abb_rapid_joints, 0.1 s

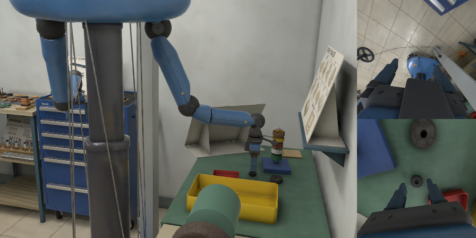R joints 95 16 68 0 -84 -165, 42 -664 871, 0 0 -100, -94 34 -1, 53. L joints -2 15 93 0 -108 2, 523 199 998, 0 0 -100, 0 -100 0, 94. Torso joints 838. Base. Camera -1531 -89 1568, 95 -13 -28, -13 -99 2
T_ROB_R: MoveAbsJ [95.1,16.2,67.9,0.3,-83.9,-165.1], vmax, fine, tool0;
T_ROB_R: g_MoveTo 53.0;
T_ROB_L: MoveAbsJ [-2.1,15.0,92.7,0.0,-107.6,2.1], vmax, fine, tool0;
T_ROB_L: g_MoveTo 94.0;
Set_torso [837.9];
Set_base [0.0,0.0,0.0];

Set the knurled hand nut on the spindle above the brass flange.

T_ROB_R: MoveAbsJ [95.0,16.2,67.0,0.2,-83.0,-165.0], vmax, fine, tool0;
T_ROB_L: MoveAbsJ [-2.2,14.9,92.7,0.0,-107.7,2.2], vmax, fine, tool0;
Set_base [-0.1,0.1,0.0];
